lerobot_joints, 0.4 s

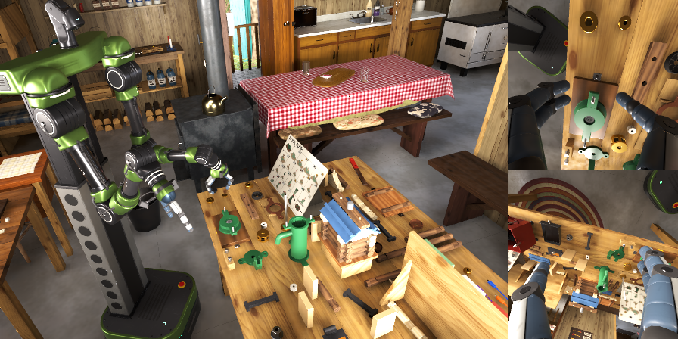R joints 17 13 134 -13 -95 -156, 522 -368 447, 29 1 -96, -69 69 -21, 126, tips 0 -75 146, 12 74 147, -12 74 147. L joints -11 -5 105 -27 -77 -137, 461 197 156, -10 2 -99, 83 55 -8, 65, tips 0 42 141, 12 -40 142, -12 -40 142. Torso joints 794. Base. Camera 978 -1189 1190, -20 82 -54, 98 19 -7
{"right_j1.pos": 17.0, "right_j2.pos": 13.1, "right_j3.pos": 134.0, "right_j4.pos": -13.0, "right_j5.pos": -94.8, "right_j6.pos": -156.3, "right_grip.pos": 100, "right_thumb_x.pos": 0.0, "right_thumb_y.pos": -74.9, "right_thumb_z.pos": 145.6, "right_index_x.pos": 11.5, "right_index_y.pos": 73.7, "right_index_z.pos": 146.7, "right_middle_x.pos": -11.5, "right_middle_y.pos": 73.7, "right_middle_z.pos": 146.7, "left_j1.pos": -11.0, "left_j2.pos": -4.9, "left_j3.pos": 105.3, "left_j4.pos": -27.2, "left_j5.pos": -76.8, "left_j6.pos": -136.7, "left_grip.pos": 51, "left_thumb_x.pos": 0.0, "left_thumb_y.pos": 41.6, "left_thumb_z.pos": 140.6, "left_index_x.pos": 11.5, "left_index_y.pos": -40.4, "left_index_z.pos": 141.7, "left_middle_x.pos": -11.5, "left_middle_y.pos": -40.3, "left_middle_z.pos": 142.1, "t1.pos": 794.4, "forward.pos": 0.0, "left.pos": 0.0, "turn_left.pos": 0.0}

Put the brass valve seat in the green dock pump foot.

{"right_j1.pos": 16.9, "right_j2.pos": 13.1, "right_j3.pos": 133.9, "right_j4.pos": -13.0, "right_j5.pos": -94.8, "right_j6.pos": -156.3, "right_grip.pos": 100, "right_thumb_x.pos": 0.0, "right_thumb_y.pos": -74.8, "right_thumb_z.pos": 145.6, "right_index_x.pos": 11.5, "right_index_y.pos": 73.6, "right_index_z.pos": 146.8, "right_middle_x.pos": -11.5, "right_middle_y.pos": 73.6, "right_middle_z.pos": 146.8, "left_j1.pos": -0.1, "left_j2.pos": -17.9, "left_j3.pos": 108.6, "left_j4.pos": -32.3, "left_j5.pos": -66.7, "left_j6.pos": -127.6, "left_grip.pos": 51, "left_thumb_x.pos": 0.0, "left_thumb_y.pos": 41.3, "left_thumb_z.pos": 140.6, "left_index_x.pos": 11.5, "left_index_y.pos": -39.8, "left_index_z.pos": 142.1, "left_middle_x.pos": -11.5, "left_middle_y.pos": -40.5, "left_middle_z.pos": 142.2, "t1.pos": 794.4, "forward.pos": -0.2, "left.pos": 0.0, "turn_left.pos": 0.0}
